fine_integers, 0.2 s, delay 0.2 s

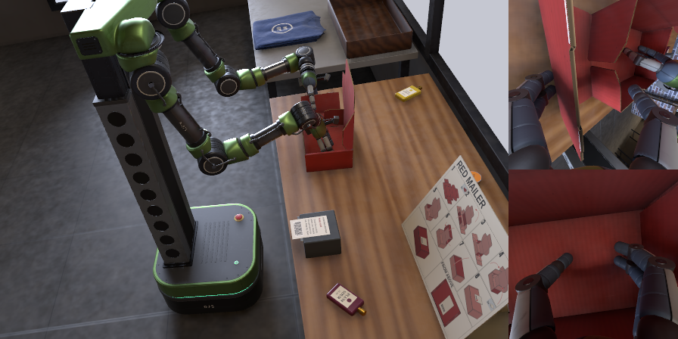R 600 -58 22, 38 -7 -92, -3 -100 6, 60, tips 0 -39 145, 12 38 146, -12 38 147. L 557 152 61, 10 -68 -72, -9 -73 68, 107, tips 0 62 146, 12 -63 146, -12 -62 146. Base. Camera 518 -1466 1235, -11 74 -67, 99 2 -15
60040,-5791,2232,30173,-348,6060,6031,0,-3916,14540,1151,3817,14633,-1151,3833,14675,55745,15180,6054,23863,-592,1669,10728,0,6181,14560,1151,-6297,14600,-1152,-6217,14620,0,0,0

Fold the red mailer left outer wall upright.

59914,-5823,761,30132,-293,5859,6564,0,-4497,14640,1151,3787,14632,-1151,3751,14676,55349,11755,9833,22474,-1127,2508,10402,0,6209,14554,1152,-5849,14762,-1151,-5811,14746,-2,18,11
